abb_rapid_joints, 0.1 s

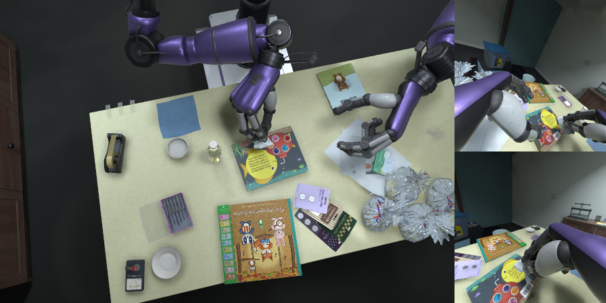R joints 37 20 -70 115 -23 -117 125, 699 -161 138, 59 5 -81, 42 -87 25, 0, tips 27 71 218, 42 85 219, 12 92 221, -17 71 101, -38 72 91. L joints 44 45 -56 101 82 -31 43, 758 94 223, -15 -83 -53, -98 17 0, 95, tips 27 -22 217, 41 -143 220, 11 -143 219, -17 -70 115, -37 -68 104. Torso joints 534. Camera 985 -352 1157, -24 6 -97, 22 98 0
T_ROB_R: MoveAbsJ [36.6,20.4,-69.9,115.5,-23.1,-116.5,124.8], vmax, fine, tool0;
T_ROB_R: g_MoveTo 0.0;
T_ROB_R: Set_thumb [26.6,70.8,217.9];
T_ROB_R: Set_index [41.6,85.1,218.5];
T_ROB_R: Set_middle [11.6,91.7,220.6];
T_ROB_R: Set_ring [-17.3,71.2,100.6];
T_ROB_R: Set_little [-37.7,71.6,91.2];
T_ROB_L: MoveAbsJ [44.1,45.3,-55.7,101.4,82.3,-30.6,42.7], vmax, fine, tool0;
T_ROB_L: g_MoveTo 94.7;
T_ROB_L: Set_thumb [26.7,-21.8,217.3];
T_ROB_L: Set_index [41.4,-142.7,219.6];
T_ROB_L: Set_middle [11.4,-142.8,219.4];
T_ROB_L: Set_ring [-17.2,-70.2,115.3];
T_ROB_L: Set_little [-37.3,-68.3,104.0];
Set_torso [534.3];

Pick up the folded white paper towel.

T_ROB_R: MoveAbsJ [35.5,19.9,-69.5,115.3,-25.3,-116.5,124.3], vmax, fine, tool0;
T_ROB_R: Set_thumb [29.1,99.6,206.9];
T_ROB_R: Set_index [38.0,74.3,213.9];
T_ROB_R: Set_middle [9.8,75.6,212.5];
T_ROB_R: Set_ring [-17.2,72.9,98.9];
T_ROB_R: Set_little [-37.7,73.6,89.2];
T_ROB_L: MoveAbsJ [44.0,45.3,-55.7,101.4,82.1,-30.5,42.9], vmax, fine, tool0;
T_ROB_L: g_MoveTo 94.9;
T_ROB_L: Set_thumb [26.7,-21.6,217.3];
T_ROB_L: Set_index [41.3,-142.8,219.7];
T_ROB_L: Set_ring [-17.2,-70.2,114.8];
T_ROB_L: Set_little [-37.1,-67.6,104.1];
Set_torso [535.4];
